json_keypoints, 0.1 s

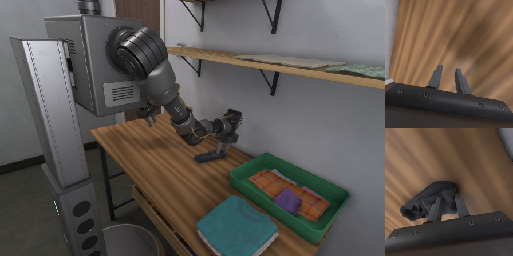R 565 -217 17, -17 10 -98, 84 -51 -20, 29. L 397 183 100, 37 0 -93, -92 -18 -36, 30. Base. Camera -249 -751 585, 66 62 -41, 70 -71 5
{"right": {"points": [585.1, -228.9, 134.3, 544.3, -204.5, 21.5, 585.4, -229.3, 11.9]}, "left": {"points": [353.3, 183.3, 212.1, 374.2, 178.7, 91.4, 420.2, 187.7, 109.5]}, "base": [0.0, 0.0, 0.000]}

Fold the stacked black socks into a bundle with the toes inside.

{"right": {"points": [584.9, -228.4, 131.2, 543.1, -203.7, 19.4, 578.8, -225.3, 9.5]}, "left": {"points": [353.8, 183.1, 212.0, 374.6, 178.5, 91.3, 420.6, 187.6, 109.4]}}
